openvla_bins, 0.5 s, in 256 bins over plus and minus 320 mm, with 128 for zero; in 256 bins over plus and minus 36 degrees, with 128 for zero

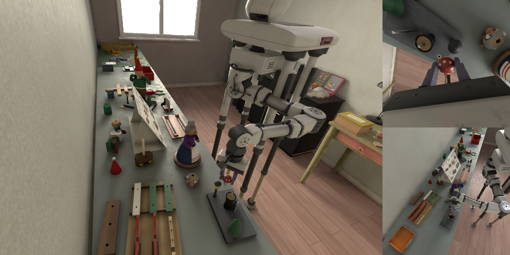R 150 215 793, -10 83 54, -88 -33 35, 39. Base. Camera 716, 9 -83 -55

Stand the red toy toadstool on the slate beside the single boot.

128 133 131 128 129 127 77 128 128 128
